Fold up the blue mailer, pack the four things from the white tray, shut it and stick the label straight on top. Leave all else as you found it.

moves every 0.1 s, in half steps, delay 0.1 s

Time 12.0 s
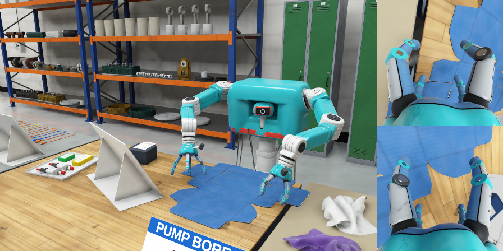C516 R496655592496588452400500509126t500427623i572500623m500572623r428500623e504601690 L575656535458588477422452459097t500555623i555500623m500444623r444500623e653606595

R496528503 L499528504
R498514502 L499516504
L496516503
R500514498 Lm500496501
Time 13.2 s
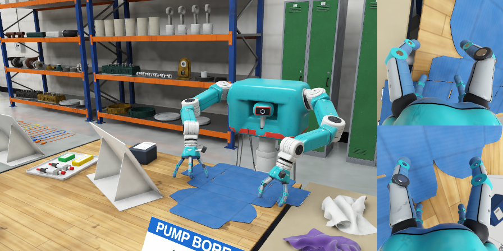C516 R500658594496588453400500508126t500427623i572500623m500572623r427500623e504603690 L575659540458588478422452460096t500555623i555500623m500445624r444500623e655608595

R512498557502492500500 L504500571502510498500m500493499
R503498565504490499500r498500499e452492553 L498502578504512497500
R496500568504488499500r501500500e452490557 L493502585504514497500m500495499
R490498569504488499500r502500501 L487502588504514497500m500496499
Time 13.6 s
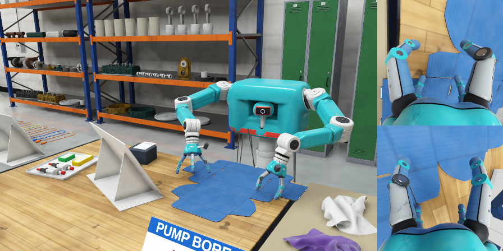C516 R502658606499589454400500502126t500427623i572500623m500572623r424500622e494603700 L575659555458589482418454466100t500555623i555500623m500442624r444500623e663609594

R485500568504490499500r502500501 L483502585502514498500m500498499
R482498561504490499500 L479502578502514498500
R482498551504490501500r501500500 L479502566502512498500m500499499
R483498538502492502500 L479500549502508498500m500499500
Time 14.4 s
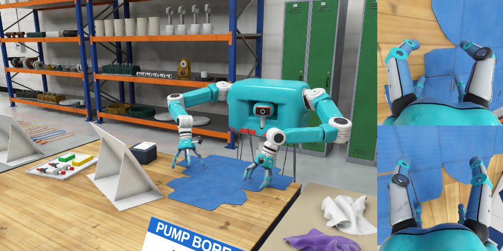C516 R496659624504591458400500491126t500427623i572500623m500572623r427500623e483601717 L569660577459591489412458476100t500555623i555500623m500442622r444500623e662610595

Lm500502501
Lm500503501
R500494500500496502500 L500492502
R500476500504476511500 L503462514498494502500m500503501
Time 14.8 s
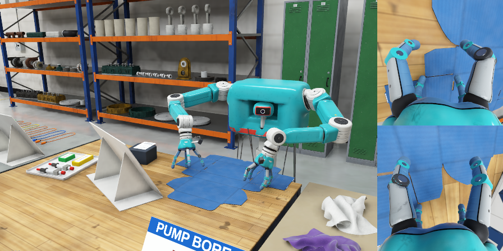C516 R496659624504591458400500491126t500427623i572500623m500572623r427500623e483601717 L569660577459591489412458476099t500555623i555500623m500443623r444500623e662610595

R504458501510454520500 L508432531496488503500
R518458500513444524500 L516444560496486503500
R533472499513442524500 L522472585498484502500m500500499
R542492497515440522500 L524490597498484502500
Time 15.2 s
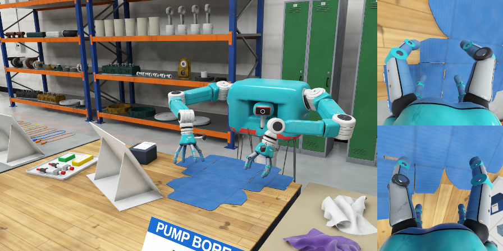C516 R499652624503594467410488457126t500427623i572500623m500572623r427500623e484596713 L571650587459590484416456470097t500555623i555500623m500445624r444500623e665606594

R547508499514440520500e523490461 L526494599496486503500m500499500
R549516498514440518500e526494458 L526496599499486504500m500499500
R549516498513440516500 L524494599499484504500
R549516498515440513500 L524494599499484504500
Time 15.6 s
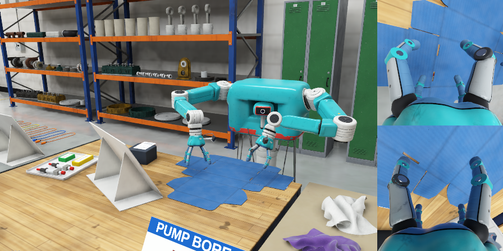C516 R509654623502598479441484421126t500427623i572500623m500572623r427500623e489594705 L577649608459588478421453461097t500555623i555500623m500444623r444500623e667608594

R547516499515438511500 L524494599499486504500
R549516498514438509500 L524496599499486504500
R547518499514438509500 L524498599497486505500
R547518499516438507500 L518508596497486505500e422508516
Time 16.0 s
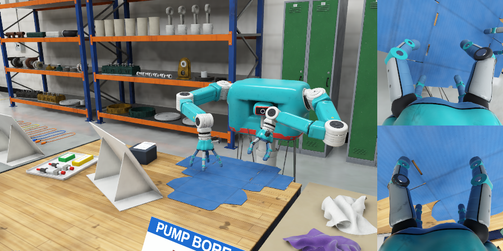C516 R519658623501600491485491402126t500427623i572500623m500572623r427500623e495595697 L582649630458586472428450453097t500555623i555500623m500445623r444500623e659614596

R545518499515442503500 L510526588499486504500e413486516
R528522498509464502500 L494554560499486504500e424486520
R510526500 L482572532499486504500e444492518
R502530502 L478550504e471492510
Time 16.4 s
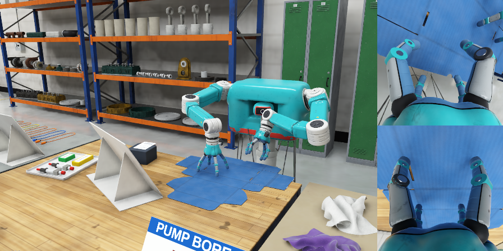C516 R526663622500600500519500402126t500427623i572500623m500572623r427500623e503598690 L582658645458584466435446447097t500555623i555500623m500444623r444500623e642614600

R500526502 L481516486500498500500e498490498
R500516502 L485494477e509486492
L487484478
R500516502500500498500r501500501 L492468481
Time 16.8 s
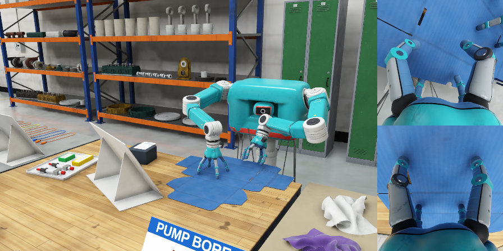C516 R526666622499600500519500402126t500426623i573500623m500573623r426500623e504600690 L579662642459584464436446445100t500555623i555500623m500442623r444500623e639612601

Rt500502501 L498454482m500505501
Rr502500501 L494450479502500498500m500508501
L485452475505500493500m500510501
Rr503500501 L477458468508500490500m500511501
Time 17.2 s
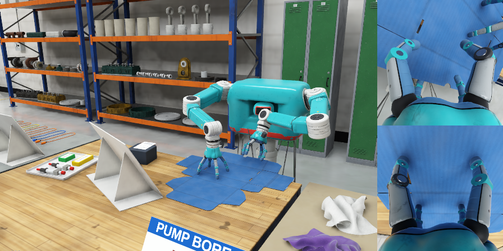C516 R526666622500600501518501402126t500426623i573500623m500573623r426500623e504600689 L577653639460585466436447445104t500555623i555500623m500438622r444500623e641606598

Rt500503501 L474464462508498490500m500513502
L470470455508494490500m500514502
Rr504500502 L468478452510492490500m500515502
L467490448510490490500m500515502e500482498
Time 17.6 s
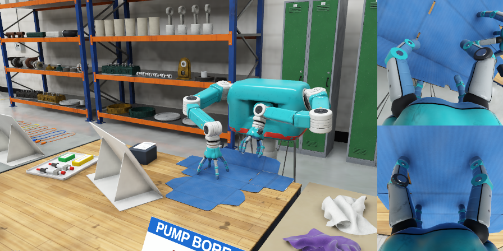C516 R526666622499600500517500402126t500427623i573500623m500574623r425500622e504600689 L572647630469591471434458438102t500555623i555500623m500439622r444500623e642599597

Rm500498501r505500502 L469500447508490490500m500516501
L471510449508490490500m500515501
Rr506500502 L472516453509490492500
L477522460507490493500
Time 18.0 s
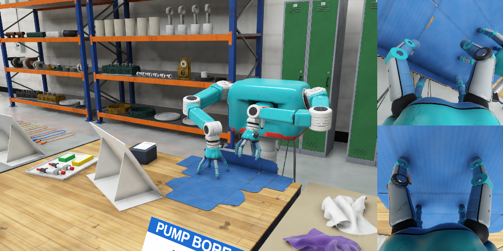C516 R526666622499600500517500402126t500427623i573500623m500574623r426500623e504600689 L566648621477594476436467431095t500555623i555500623m500447623r444500623e641598597

Rt500503502m500497501 L481522467505492495500
Rr506500502 L490514480504496497500m500507501
L496504493m500506501
Rr507500502 L504488507502504498500m500505501
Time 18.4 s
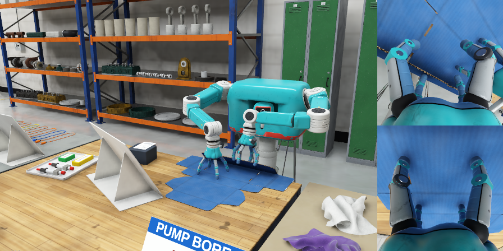C516 R526666622499600501517501402126t500427623i573500623m500573623r426500622e504600689 L563651616482596479438472427094t500555623i555500623m500448623r444500623e640599598

L510474518505508495500
Rt500504501m500497502r507500503 L514464528503510495500m500503500
L517458535502510498500m500503500
Rm500496502 L517454531500508500500m500502500
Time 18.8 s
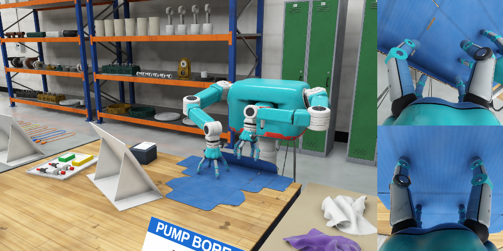C516 R526666622499600501517501402126t500427623i573500623m500574623r427500623e504600689 L566646620483597482433476430093t500555623i555500623m500449624r444500623e640597597

L512456520500506500500m500501500
Rm500496501 L506472511m500498500
Rr507500503 Lm500495499
hold
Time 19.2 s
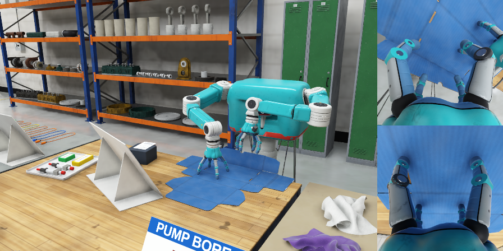C516 R526666622499600500517500402126t500427623i573500623m500573623r427500623e504600689 L568639625483597483431476432093t500555623i555500623m500449624r444500623e640593597

Ri499500501
Lm500498500
hold
Rt500505502r508500503 L498498498
L498500498
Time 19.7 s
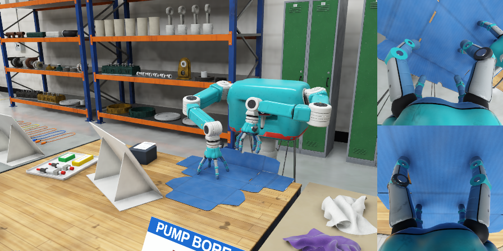C516 R526666622499600500518500402126t500427623i573500623m500573623r427500623e504600689 L568639624483597483431476432097t500555623i555500623m500444623r444500623e640593597

Ri499500500
Rm500496502
hold
hold
Rr508500502 L480518482504522491500
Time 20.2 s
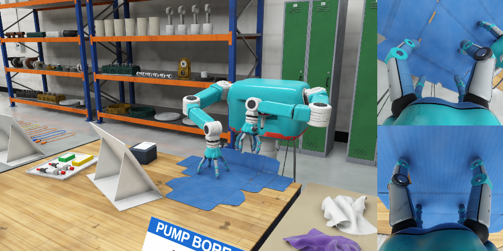C516 R526666622499600500518500402126t500427623i573500623m500573623r427500623e504600689 L568639624483597483431476432097t500555623i555500623m500444623r444500623e640593597

L463538467506546480500
Rm500495501 L467556470508554478500
R499514506497502496500 L483564485510554480500
R499496506492524489500r508500503 L501568504513554483500
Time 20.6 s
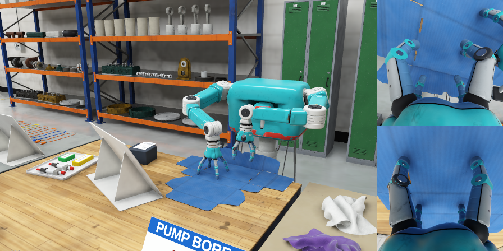C516 R526666622499600500517500402126t500427623i573500623m500573623r427500623e504600689 L562649619492599492410489457097t500555623i555500623m500444623r444500623e636596599

R499476506486548480500t500505502e462492532 L512562518511550485500
R495462507485558475500m500501500e454490544 L512550518506532491500
R489452508486560472500t500500499m500503499r501500501 L507538513
R482454510490560471500t500497499m500504499r495500499 L506534507
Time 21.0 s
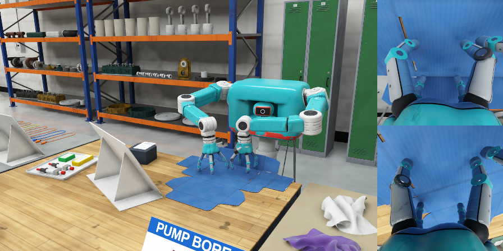C516 R526661623511599489482491402125t500432625i572500623m500570624r434500625e497598695 L564662622500600500401500485097t500555623i555500623m500444623r444500623e633602601

R472460514492560471500t500496499r494500498 L505530505
R467466517494558469500t500497499r495500498 L503518504
R465472519495556466500 L503514504500500500500
R463474518499554464500
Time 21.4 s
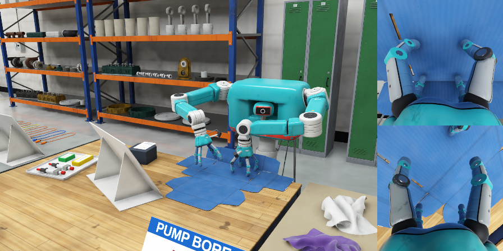C516 R520653626525593475440495420126t500428623i572500623m500573623r428500624e488599707 L564665622500600500401500485098t500555623i555500623m500444623r444500623e634605601

R463474518500554461500e471506557 Li500500501
R461474518502552461500e474502554
R461474518504550458500
R463476518507548456500 Li500500501
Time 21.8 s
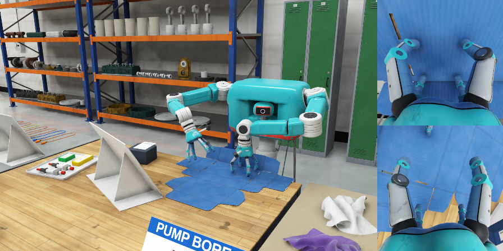C516 R512647629539584462415517451126t500428623i572500623m500573623r428500623e481600720 L564665622500600500401500485098t500555623i556500623m500444623r445500623e634605601

R463476518509548455500
R460474516509546453500
R461476518511542453500 Li500500501r499500501
R460480516512540451500
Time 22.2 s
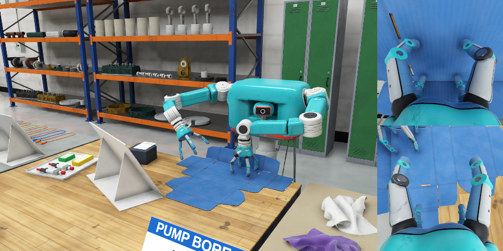C516 R504642633550571451415550485126t500428623i572500623m500573623r428500623e478603730 L564665622500600500401500485098t500555623i556500623m500444623r445500623e634605601

R460484514514538448500 L504514501500500500500m500501500
R461502508516536448500 L504514501495500503500
R465520499518534447500 L504514501489500506500
R474532491517532445500 L505514503486500509500
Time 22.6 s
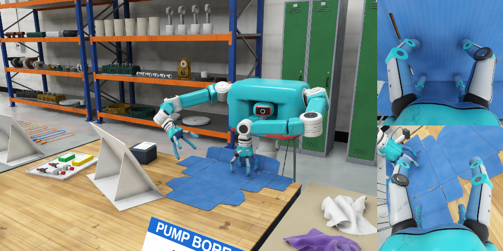C516 R496640635560555442440579514126t500428623i572500623m500573623r428500623e478607737 L564665622498600498401497485098t500555623i556500623m500444623r445500623e634605601

R480536490516528448500 L504514501486500509500m500501501
R489524494512516467500 L502514502489500506500r498500501
Lm500502501
R500498498
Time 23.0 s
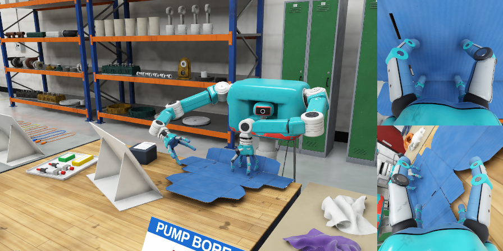C516 R492646633565542437470591530126t500428623i572500623m500573623r428500623e480615736 L564665623492599490401491485098t500555623i556500623m500444623r445500623e635604600

hold
R502502498
R511508492 L502516500493500504500m500502501r497500501
R522516485 L502514502489500506500
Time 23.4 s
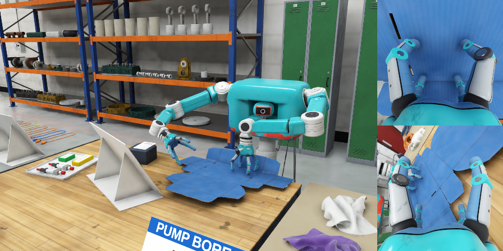C516 R493647633565542437470591530126t500428623i572500623m500573623r428500623e480616735 L564665623492599489402490486098t500555623i556500624m500444623r445500623e635604600

R529512480e505504487 Li499500500
R530502478e503498485
R526488478e502494487
R521482483 Li499500500
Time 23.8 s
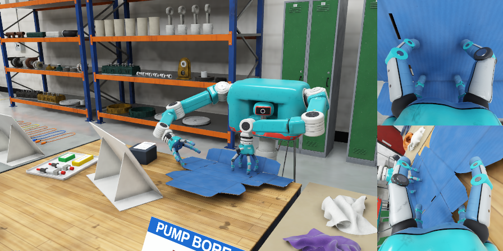C516 R499648629565543437470590530126t500428623i572500623m500573623r428500623e481616732 L565665623490599487402488486098t500555623i556500623m500444623r445500623e636604600

R515478485 L502518498503500495500r496500501
R517480482m500497501 L499518496511500492500m500503501
R520480478503500504500 L501518496514500489500
R523476475508500509500 L502518498512500489500
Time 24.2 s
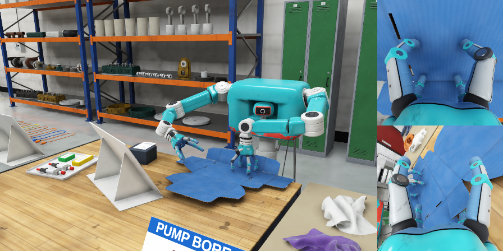C516 R502644625565543437469590530126t500428623i572500623m500574622r428500623e481615730 L564665623494600493401493485098t500555623i556500623m500444623r445500624e635604600

R529474472513500514500m500497501 L502518500509500492500m500503500
R535476470515500515500 L502516500505500495500i499500500r495500500
R542482467516500517500m500497502 L502516502503500495500
R546490464516500517500m500497502 Lr495500499
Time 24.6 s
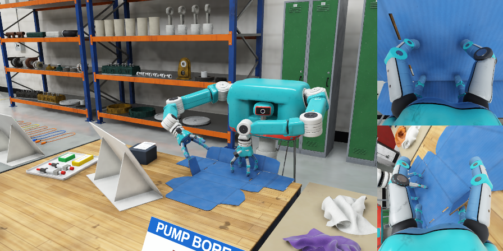C516 R509640619560556442460583539126t500427623i572500623m500574622r428500623e481607723 L564665622499600500401499485097t500555623i555500623m500445623r445500624e634605601

R548498464515500513500m500496502 Li499500501
R546506466513500512500 Lm500501500
R543516469510500510500e523480452
R541522469508500509500m500496501 Lm500501500
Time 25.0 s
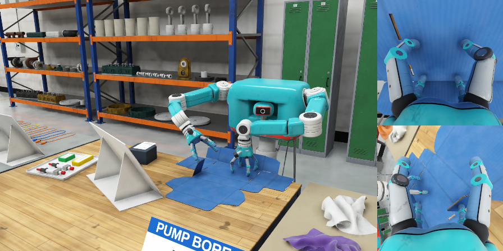C516 R520641611553568449451573548126t500427623i572500623m500573623r428500623e486599709 L564665622500600500401500485096t500555623i555500623m500446623r444500623e633605601

R534528475505500505500 Li499500501m500500501
R527534480m500497501 Lm500500501
R520538488 Lm500499500
R514536491m500499501 Li499500501
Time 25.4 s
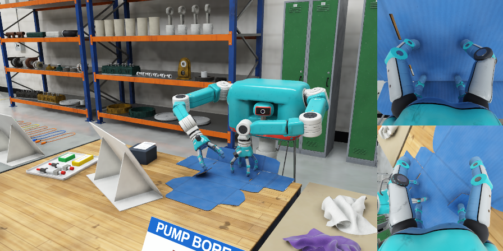C516 R526648606551571451450571550126t500427623i572500623m500571624r428500623e490600704 L564665622500600500401500485096t500555623i555500623m500446623r444500623e633605601

R507522496
R502506500m500501500
hold
Rm500502499 Lm500498500
